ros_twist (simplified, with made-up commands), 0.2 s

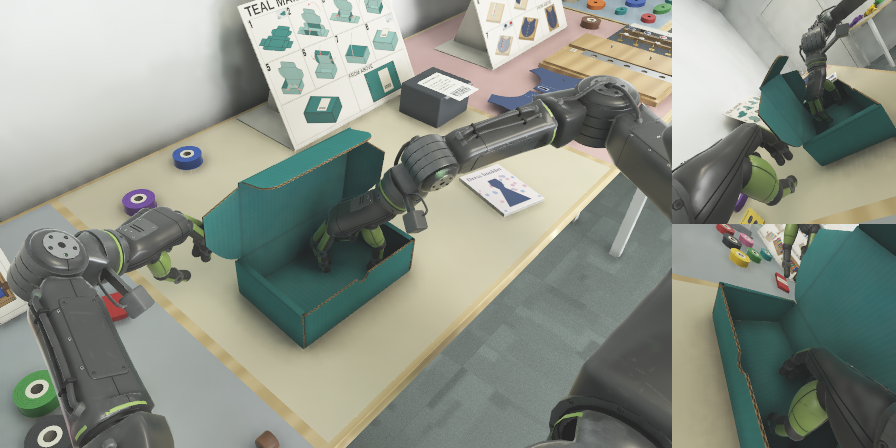R 499 6 17, 1 1 -100, 74 67 1, 56, tips 14 12 123, 23 83 126, 6 83 125, -10 41 64, -21 39 58. L 588 230 98, 14 -41 -90, -20 88 -43, 21, tips 15 -29 124, 24 -65 126, 7 -65 125, -10 -41 65, -21 -40 59. Base. Camera 26 482 669, 56 -52 -65, -67 -74 2

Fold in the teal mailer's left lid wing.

right_twist: {linear: {x: 0.000, y: 0.000, z: 0.000}, angular: {x: 0.00, y: 0.00, z: 0.00}}
right_gripper: {position: 0.056}
right_thumb: {thumb_x: 0.000, thumb_y: 0.000, thumb_z: 0.000}
right_index: {index_x: 0.000, index_y: 0.000, index_z: 0.000}
right_middle: {middle_x: 0.000, middle_y: 0.000, middle_z: 0.000}
right_ring: {ring_x: 0.000, ring_y: 0.000, ring_z: 0.000}
right_little: {little_x: 0.000, little_y: 0.000, little_z: 0.000}
left_twist: {linear: {x: -0.087, y: -0.047, z: -0.013}, angular: {x: 0.09, y: -0.01, z: -0.44}}
left_gripper: {position: 0.021}
left_thumb: {thumb_x: 0.000, thumb_y: 0.000, thumb_z: 0.000}
left_index: {index_x: 0.000, index_y: 0.000, index_z: 0.000}
left_middle: {middle_x: 0.000, middle_y: 0.000, middle_z: 0.000}
left_ring: {ring_x: 0.000, ring_y: 0.000, ring_z: 0.000}
left_little: {little_x: 0.000, little_y: 0.000, little_z: 0.000}
cmd_vel: {linear: {x: 0.000, y: 0.000}, angular: {z: 0.00}}
